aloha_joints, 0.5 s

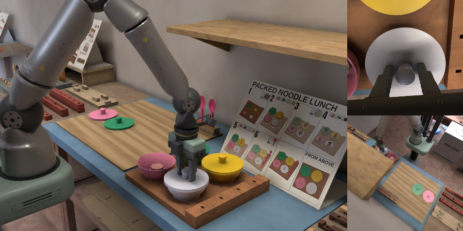R joints 40 31 6 119 -6 31 -31, 398 -257 85, -1 0 -100, 1 -100 0, 40. Torso joints 499. Base. Camera -239 -1023 650, 57 74 -36, 79 -62 -2
[0.706, 0.534, 0.099, 2.070, -0.096, 0.550, -0.544, 0.36, 0.499, 0.000, 0.000, 0.000]

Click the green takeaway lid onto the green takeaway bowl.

[0.691, 0.438, 0.113, 2.074, -0.079, 0.641, -0.530, 0.36, 0.499, 0.000, 0.000, 0.000]
